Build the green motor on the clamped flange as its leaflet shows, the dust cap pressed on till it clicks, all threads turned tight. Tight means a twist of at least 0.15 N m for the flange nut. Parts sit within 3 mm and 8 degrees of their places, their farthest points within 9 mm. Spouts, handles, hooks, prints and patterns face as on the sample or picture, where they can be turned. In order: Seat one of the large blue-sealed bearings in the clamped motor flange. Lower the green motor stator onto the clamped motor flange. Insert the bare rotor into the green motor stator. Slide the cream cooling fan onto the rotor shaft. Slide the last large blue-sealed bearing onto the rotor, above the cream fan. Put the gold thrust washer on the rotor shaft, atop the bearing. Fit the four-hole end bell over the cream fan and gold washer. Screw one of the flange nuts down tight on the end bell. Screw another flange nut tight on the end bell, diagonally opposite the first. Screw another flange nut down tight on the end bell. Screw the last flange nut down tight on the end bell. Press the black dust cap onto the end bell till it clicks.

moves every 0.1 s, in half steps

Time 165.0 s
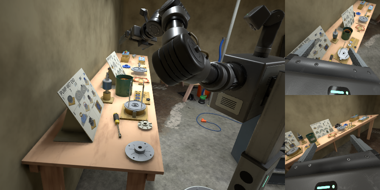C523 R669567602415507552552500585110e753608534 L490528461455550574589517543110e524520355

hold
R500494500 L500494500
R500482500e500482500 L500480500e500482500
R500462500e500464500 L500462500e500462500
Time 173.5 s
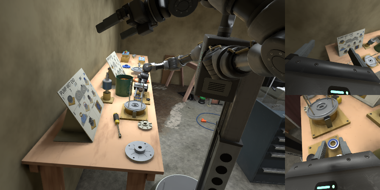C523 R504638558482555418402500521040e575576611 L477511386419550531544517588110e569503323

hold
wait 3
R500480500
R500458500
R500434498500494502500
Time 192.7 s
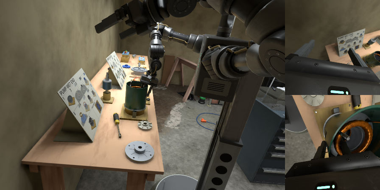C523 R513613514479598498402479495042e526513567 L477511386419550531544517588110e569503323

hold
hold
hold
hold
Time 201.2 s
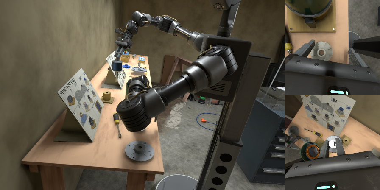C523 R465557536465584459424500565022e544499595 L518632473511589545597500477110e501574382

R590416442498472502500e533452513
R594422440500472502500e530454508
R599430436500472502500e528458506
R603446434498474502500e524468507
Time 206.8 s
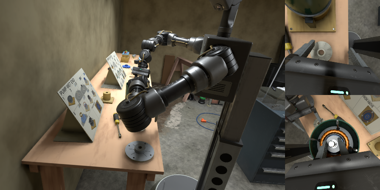C523 R500600512482584449406500534034e542526600 L518632472511589545597500477110e501574382

R500458500 L466510485500518500500
R500438500 L453522479500526500500
R500436502 L452536477500530500500
R502438518500508500500 L468544484500524500500
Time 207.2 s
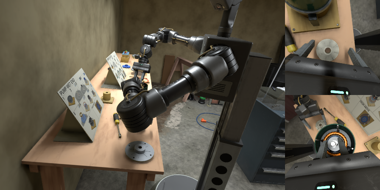C523 R500590512482584449406500534034e543520600 L511636469517589543593500463110e501573379

R502444538500516500522e530458524 L484544491500516500500
R506464570502526498500e546470544 L498540500
R507486593502530498500e558484555 L500532502500502500469
R508514609502534498500 L502522500
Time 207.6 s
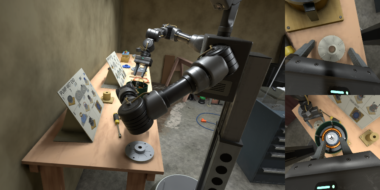C523 R501583523475584453412500547052e551514607 L509643468521589542590500457110e502576380

R507534611502534500500 L500508500
R506552609502536500500
R507566603502536498500
R507578594502536498500
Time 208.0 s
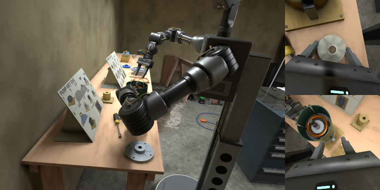C523 R503591543466585460425501566056e564520618 L509644468520589542590500457089e503576380

R506586587502536498500
R505592581504536499500e540548524
R506594576504536497500
R505594573504534499500
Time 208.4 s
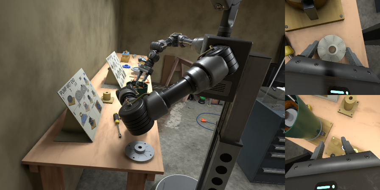C523 R504608559459586470442501581056e572529623 L509644468520589542590500457089e503576380

R506592570502532500500
R505580562502530500500
R505566554502528500500
R502548538502522500500
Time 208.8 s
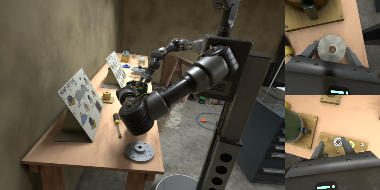C523 R505623571455587480459500591056e578539625 L509644469520589542590500457089e503576380

R501534526500514500500
R500518512500506500500
R501508506
hold
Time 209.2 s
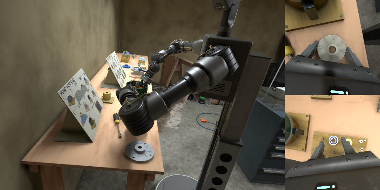C523 R505628574454587483465500594056e579541626 L509644468520589542590500457089e503576380

hold
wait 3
R502500498 L500500500
hold
hold
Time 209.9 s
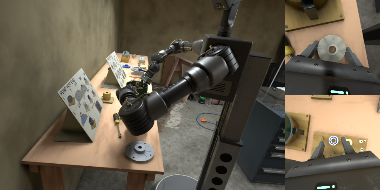C523 R505628574454587483465500594056e579541626 L509644468520589542590500457089e503576380

hold
R500498500 L500478500
L500454502500498500500
L497424507500492502500
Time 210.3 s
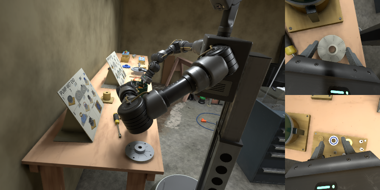C523 R505628574454587483465500594056e579541626 L509639469520589542591500458089e502574379

L498410509500486500500
L495392515500480500500e460428506
L495384517500478500500e453404508
R500500500 L494378522500478500500e451392518
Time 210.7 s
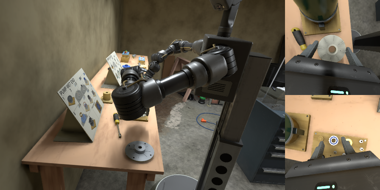C523 R505628574454587483465500594056e579541626 L508622471514589544595501468089e495562380

L495378524500478498500e456388523
L494378528500478498500e460386535
L493382534500476498500e465380538
L491390547500476500500e470384551
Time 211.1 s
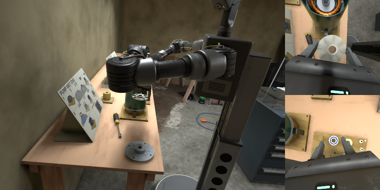C523 R505628574454587483465500594056e579541625 L507597477507589546599500484089e488541386

L490402559500478500500e473400565
L487426582500478500500e477414586
L482452600500478500500e483428604
L478478613500478500500e488452617
